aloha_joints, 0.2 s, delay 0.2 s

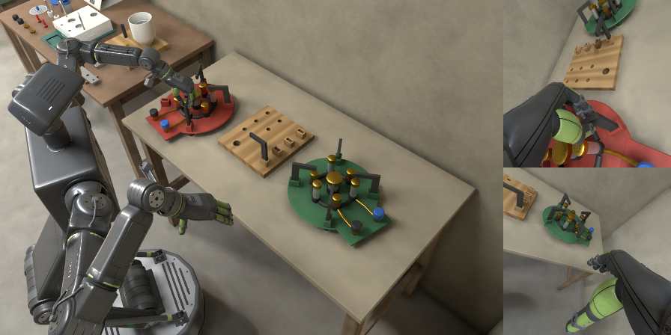R joints 62 107 -22 132 -76 83 -145, 298 -360 1154, 1 0 -100, 100 -1 1, 96, tips 15 -12 123, 21 106 124, 4 106 125, -13 107 122, -28 104 102. L joints 104 81 -105 117 87 -50 7, 440 305 970, 0 0 -100, -86 52 -1, 5, tips 14 -37 124, 23 -56 126, 6 -57 125, -11 -43 56, -22 -41 51. Torso joints 406. Base. Camera 205 -996 2082, 22 61 -76, 91 -41 -6
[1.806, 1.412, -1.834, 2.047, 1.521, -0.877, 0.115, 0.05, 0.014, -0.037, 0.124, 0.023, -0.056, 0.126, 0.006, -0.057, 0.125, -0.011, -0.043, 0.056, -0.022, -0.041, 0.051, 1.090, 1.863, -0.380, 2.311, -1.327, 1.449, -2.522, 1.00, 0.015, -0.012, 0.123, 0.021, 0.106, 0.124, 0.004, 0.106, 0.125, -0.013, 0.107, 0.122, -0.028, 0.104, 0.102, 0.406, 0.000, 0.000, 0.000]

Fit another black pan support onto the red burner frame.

[1.783, 1.412, -1.843, 2.049, 1.500, -0.850, 0.120, 0.00, 0.017, -0.054, 0.118, 0.022, -0.045, 0.121, 0.006, -0.050, 0.121, -0.011, -0.043, 0.055, -0.021, -0.041, 0.051, 1.090, 1.864, -0.381, 2.311, -1.326, 1.449, -2.523, 1.00, 0.015, -0.012, 0.123, 0.021, 0.106, 0.124, 0.004, 0.106, 0.125, -0.013, 0.107, 0.122, -0.028, 0.104, 0.102, 0.406, 0.000, 0.000, 0.000]
